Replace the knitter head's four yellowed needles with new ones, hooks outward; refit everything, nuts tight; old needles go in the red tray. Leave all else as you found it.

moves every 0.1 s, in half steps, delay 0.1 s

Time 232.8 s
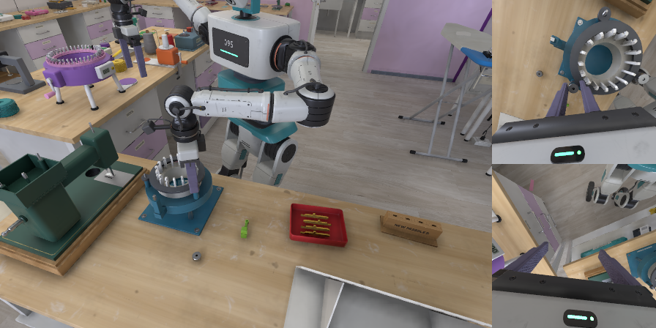C540 R390597515500600500566500425128e413521586 L465632383500600500476500597030e540566383

L500500500500492498500e498494498
L500500500500456500500e500494500
L500500500500418500500
L502500500500400500500
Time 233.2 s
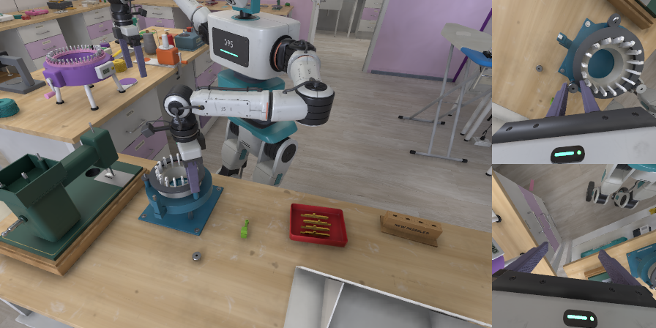C540 R390597515500600500566500425128e413521586 L465632383500600500446500584030e540566383

L500500500500398500500e502498498
L500500500500398500500
L500500500500396500500
L500500500500396500500e500500498
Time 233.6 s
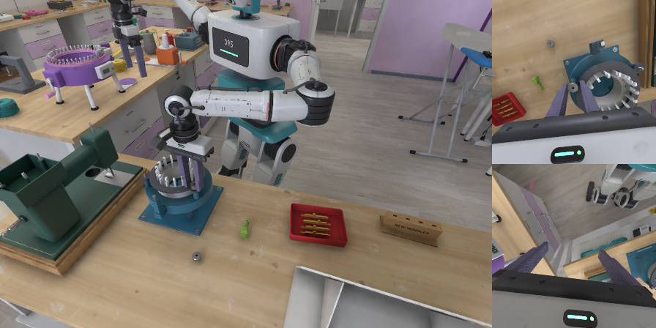C540 R390597515500600500566500425128e413521586 L465632383500600500402500521030e540566383

L500500500500398500500
L500500500500398500500
L500500500500398500500e500496498
L500500500500398500500
